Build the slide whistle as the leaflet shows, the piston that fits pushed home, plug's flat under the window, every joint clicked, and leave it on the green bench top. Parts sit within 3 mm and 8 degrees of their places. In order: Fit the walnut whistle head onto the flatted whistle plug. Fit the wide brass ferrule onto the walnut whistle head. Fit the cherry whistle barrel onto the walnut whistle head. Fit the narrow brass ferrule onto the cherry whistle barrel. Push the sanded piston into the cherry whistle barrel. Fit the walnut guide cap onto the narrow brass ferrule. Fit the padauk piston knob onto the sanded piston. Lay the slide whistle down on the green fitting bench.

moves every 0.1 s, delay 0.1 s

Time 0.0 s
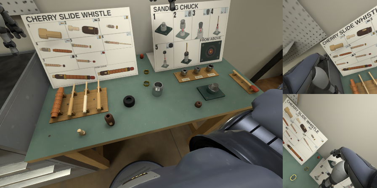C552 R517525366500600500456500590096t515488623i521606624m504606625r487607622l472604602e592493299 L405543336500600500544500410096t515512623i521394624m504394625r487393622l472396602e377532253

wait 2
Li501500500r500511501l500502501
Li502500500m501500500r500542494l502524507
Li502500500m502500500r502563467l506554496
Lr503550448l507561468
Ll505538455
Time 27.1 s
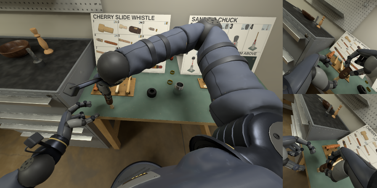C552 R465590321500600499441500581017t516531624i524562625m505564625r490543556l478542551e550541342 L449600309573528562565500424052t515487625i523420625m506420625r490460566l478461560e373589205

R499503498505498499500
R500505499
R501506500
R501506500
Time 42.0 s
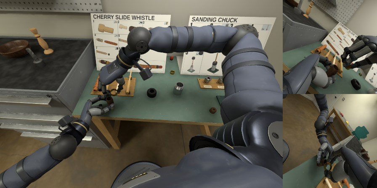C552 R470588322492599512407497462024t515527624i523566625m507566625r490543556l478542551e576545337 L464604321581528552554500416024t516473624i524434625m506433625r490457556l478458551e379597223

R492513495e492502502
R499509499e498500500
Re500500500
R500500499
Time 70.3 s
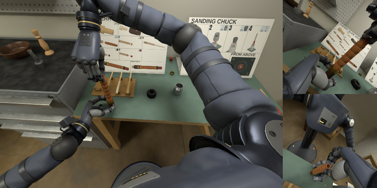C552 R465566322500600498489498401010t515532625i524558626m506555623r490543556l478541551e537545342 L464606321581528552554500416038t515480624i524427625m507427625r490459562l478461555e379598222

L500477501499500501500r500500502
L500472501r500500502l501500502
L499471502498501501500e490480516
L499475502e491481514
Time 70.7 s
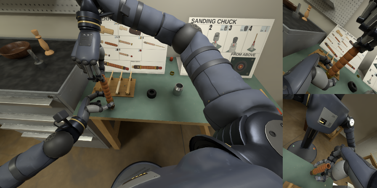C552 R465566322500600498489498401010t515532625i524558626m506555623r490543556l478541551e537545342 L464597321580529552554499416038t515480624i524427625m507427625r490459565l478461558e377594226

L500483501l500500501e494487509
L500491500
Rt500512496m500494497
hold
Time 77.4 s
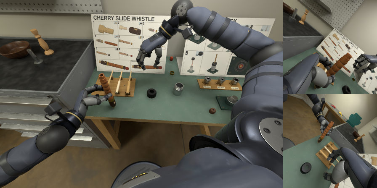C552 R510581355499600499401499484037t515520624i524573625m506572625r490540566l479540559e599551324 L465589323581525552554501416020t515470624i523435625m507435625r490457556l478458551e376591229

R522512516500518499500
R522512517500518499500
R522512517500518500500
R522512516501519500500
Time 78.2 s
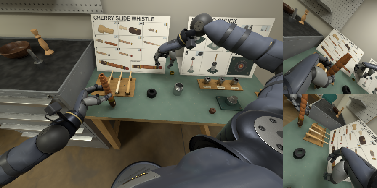C552 R530591370499600499408500539037t515520624i524573625m506572625r490540566l479540559e612552311 L465589323581525552554501416020t515470624i523435625m507435625r490457556l478458551e376591229

R522512516501518500500
R522512516501518500500
R522512516500518499500
R521512516500518499500
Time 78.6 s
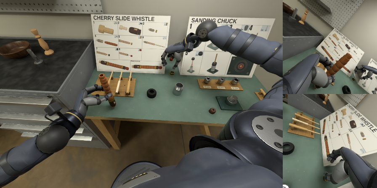C552 R539597377499600499422500562037t515520624i524573625m506572625r490540566l479540559e615552307 L465589323581525552554501416020t515470624i523435625m507435625r490457556l478458551e376591229

R520513515500517500500
R515517511500512500500
R509521506501507500500
R503519503501503499500
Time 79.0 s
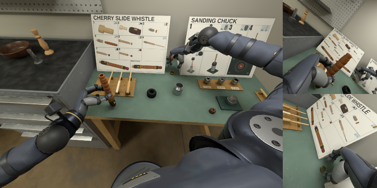C552 R547603382500600499436500577037t515520624i524573625m506572625r490540566l479540559e616552305 L465589323581525552554501416020t515470624i523435625m507435625r490457556l478458551e376591229

R501514500
R499507500500500500500
hold
hold
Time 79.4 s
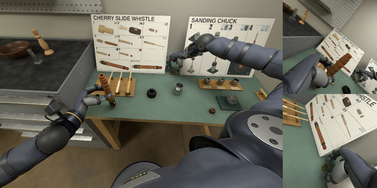C552 R547609382500600500438500578037t515520624i524573625m506572625r490540566l479540559e616552305 L465589323581525552554501416020t515470624i523435625m507435625r490457556l478458551e376591229

hold
R500504499t500509500i499492500m501492500
R501509499t500503500i499499500m500499500
R501512500t500508498i499496499m500497499r500501498l500500499
R500511500t500505500i500495500m500495500r500501500l500499500
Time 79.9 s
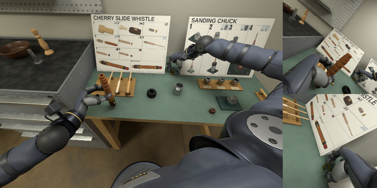C552 R548611382500600500438500578029t515525624i523569625m506569625r490540566l479540559e616553305 L465589323581525552554501416020t515470624i523435625m507435625r490457556l478458551e376591229

R499509500t500503500i500496500m500496500r500500501
R500506500t500501501i500496501m500496501l500500501
Rt500501500i500500499m500500499
Rt501506498i500498499m500498499r500500498l500501499
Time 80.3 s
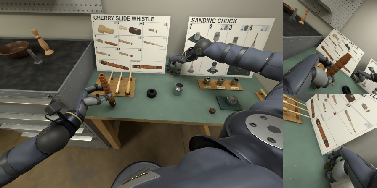C552 R547614382500600500438500578022t515528625i523565626m506565626r490540566l479539559e616553306 L465589323581525552554501416020t515470624i523435625m507435625r490457556l478458551e376591229

Rt501510497i500497499m500496498r500500497l501500497
Rt501507498m500497499l501500497
Rm500496499r500500497
Rt500505499r500500497l500500498 Lt501492498i500504499m499504499
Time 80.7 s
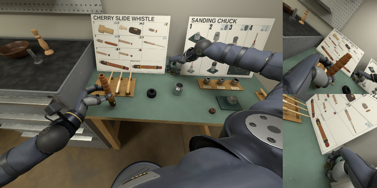C552 R548614382500600500438500578020t516530624i524565625m506566625r490540563l479539557e616553306 L465589323581525552554501416020t515470624i523435625m507435625r490457556l478458551e376591229

R499498500r500500497l500500498
R498486499r500500497l500500498
R494473496500498500500m500497499r500500497l500501498
R483469487500492500500t500507498i499497499m500496499l500501498
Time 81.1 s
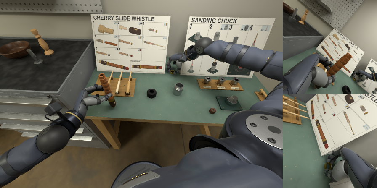C552 R547611382500600500438500578020t515529624i524565625m506565625r491540560l479539554e616553305 L465589323581525552554501416020t515470624i524435625m506435625r490457556l478458551e376591229

R470472478500486500500
R463474474500483499500r499501499l500501498
R462475472499483499500e492497512
R462476472499483500500e490497514
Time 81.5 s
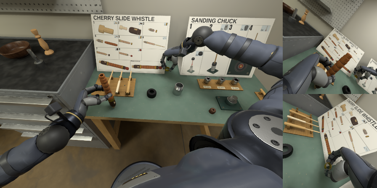C552 R534599373501600500423501564020t515530624i523565625m506565625r490540558l478541552e615552307 L465589323581525552554501416020t515470624i524435625m506435626r490457556l478458551e376591229

R462476472499482500500r500501499e488498517
R461476471499482500500e485498520
R461475472500482500500
R461476472500482500500r500502499
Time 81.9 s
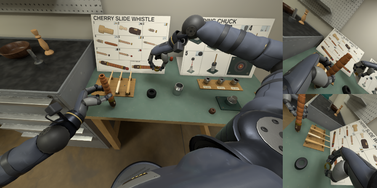C552 R517588361501600500409501541020t515530624i523565625m506565625r490541557l478541551e609551314 L465589323581525552554501416020t515470624i524435625m506435626r490457556l478458551e376591229

R461476471499483500500
R462476472499483500500
R462476472499482500500e470491523
R462476472499482500500
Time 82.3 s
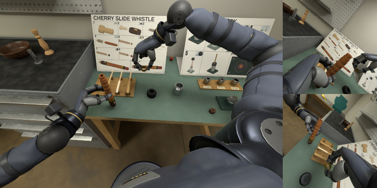C552 R501578349502600500401502516020t515530624i523565625m506565625r490543556l478541551e599550324 L465589323581525552554501416020t515470624i524435625m506435626r490457556l478458551e376591229

R462475472500483500500
R461475471500483500500
R461476471499482500500
R462476472499482499500
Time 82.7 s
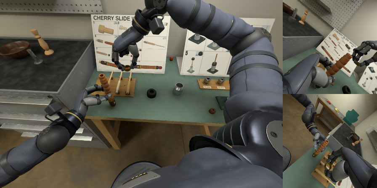C552 R484567336503600500401502489020t515530624i523565625m506565625r490543556l478541551e583545334 L465589323581525552554501416020t515470624i524435625m506435626r490457556l478458551e376591229

R462476473500483500500e453484513
R465480474500484500500e457485509 Lt499492498
R470486477500486500500e462490506
R482499486499492500500e478498503
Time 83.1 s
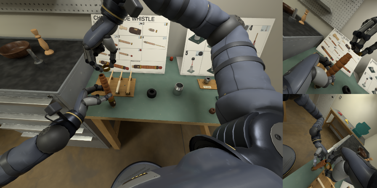C552 R468558325504600500406503465020t515530624i523565625m506565625r490543556l478541551e564539340 L465589323581525552554501416020t515470624i524435625m506435626r490457556l478458551e376591229

R493509495499497500500
R500509500
R501504500500500501500
hold
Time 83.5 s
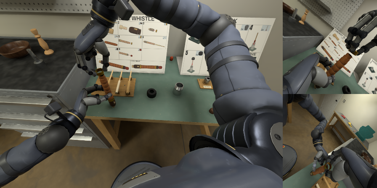C552 R465560323504600500408503460020t515530624i523565625m506565625r490543556l478541551e557539341 L465588323581525552554501416020t515470624i524435625m506435626r490457556l478458551e376591229

hold
hold
hold
R502501501501500502500
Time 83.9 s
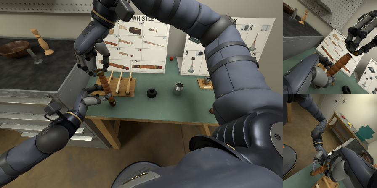C552 R465560323503600500408503460020t515530624i523565625m506565625r490543556l478541551e558539341 L465588323581525552554501416020t515470624i524435625m506435626r490457556l478458551e376591229

R503503501502500503500
R502504501502500503500
R500505500
R500506500
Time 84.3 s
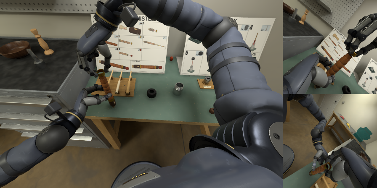C552 R466561323499600502408500460020t515530624i523565625m506565625r490543556l478541551e560541341 L465588323581525552554501416020t514470624i524435625m506435626r490457556l478458551e376591229

R500507500
R500508500
R500509500
R501510500
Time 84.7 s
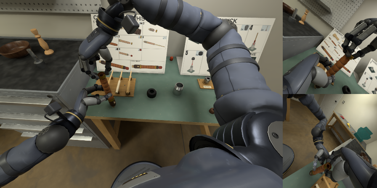C552 R466564323499600502408500460020t515530624i523565625m506565625r490543556l478541551e561542341 L465588323581525552554501416020t515470624i524435625m506435626r490457556l478458551e376591229

R501509500
R500506500
hold
hold
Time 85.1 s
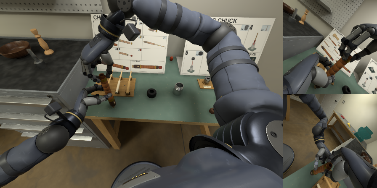C552 R466567323499600502408500460020t515530624i523565625m506565625r490543556l478541551e562544341 L465588323581525552554501416020t514470624i524435625m506435626r490457556l478458551e376591229

hold
hold
Rt500503499i500499500m500498499
Rt500501500i500499500m500499500 Lt500492498i499505498
Rt500499500i500502500m500502500
Rt500498500i500502500m500502500
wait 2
R500497500500500499500m500501500r500499502l500499502
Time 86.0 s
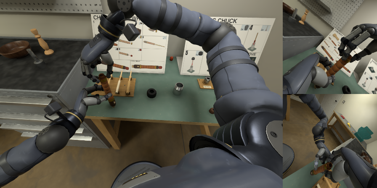C552 R466567323499600502408500460024t515527624i523567625m506567625r490543556l478541551e562544341 L465588323581525552554501416020t515470624i524436625m506435626r490457556l478458551e376591229

R499492500t500499500i500501500r500500504l501497503
R498491500500500499500r500498505l501499505
R499494500r500500504l500499503
R500498500r500500502l500500502
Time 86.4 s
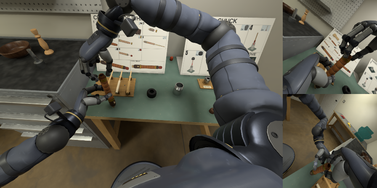C552 R465565323501600502408501460026t515527624i523567625m506568625r490542560l479539554e560543341 L465588323581525552554501416020t515470624i524436625m506435626r490457556l478458551e376591229

Rr500500502l500500502
Rr500500502
Rt500499500l500500502
Rr500500502
Rt500507501i500492500m500492500r500498502l501500502
Rt500510501i500489500m500489500r500498502
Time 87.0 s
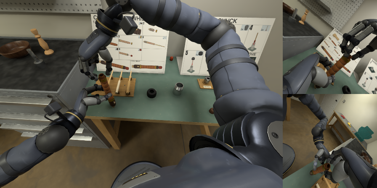C552 R465565323501600502408502460027t515526624i523568625m506568625r490542564l478539558e560543341 L465588323581525552554501416020t515470624i524436625m506435626r490457556l478458551e376591229

Rt500503500i500497500m500498500
Rt500505498i500498499m500498499r500500499l500500499
R500500500500500499500t501512496i499496498m499495497r500500497l500500497
Rt501512496
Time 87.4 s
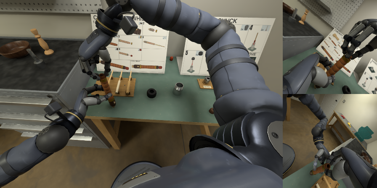C552 R465565323501600502408502460015t515532624i524561625m506562625r490540566l479539560e560543341 L465588323581525552554501416020t515470624i524436625m506435626r490457556l478458551e376591229

Rt501508498r500500497l501500497
Rt501509497i499494498r500500497
R500502500r500500497l501501498
R500505500t501510497i499493498m500495498r500500497l500500498
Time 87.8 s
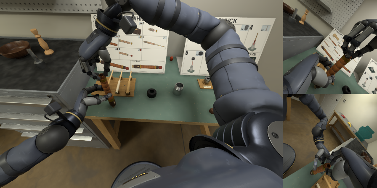C552 R465565323502600502408502460011t515534624i524561625m506560624r490540561l479539556e560542341 L465588323581525552554501416020t515470624i524436625m506435626r490457556l478458551e376591229

R501508500r500500497l500500498
R501512501t501512496l500500498
R502515501t502514496i499493498m500495499r500501498l500501498
R502518502t502517495m500494499
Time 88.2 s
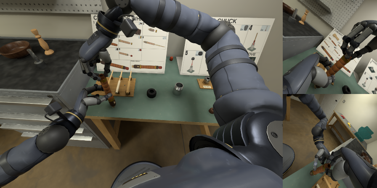C552 R465566323500600502408501460011t515533624i524559624m506559623r491540558l479540553e560543342 L465589323581525552554502416020t514470624i524435625m506435626r490457556l478458551e376591230

R502520503l500501499
Rr499501499l500501499
R501514503m500495499
R500504503e498496500
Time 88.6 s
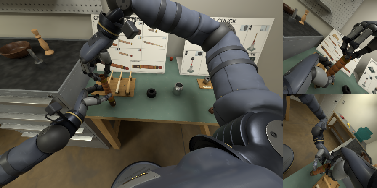C552 R465566323499600502408500460010t514533624i524559624m506558623r490541557l478541552e561544342 L465589323581525552554502416020t514470624i524435625m506435626r490457556l478458551e376591230

R499499502t502517494r500502499l500501499
R499499501
hold
Ri498492497m500493497
